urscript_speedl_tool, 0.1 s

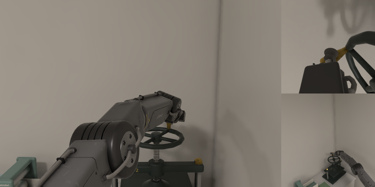R 120 294 970, 25 46 85, -17 89 -43, 40. Camera 630, 0 20 98, 100 1 0

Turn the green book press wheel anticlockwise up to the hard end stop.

speedl(in_tool([-0.172, -0.026, 0.035, 0.23, -0.25, -0.05]), a=5)
rq_move(0)
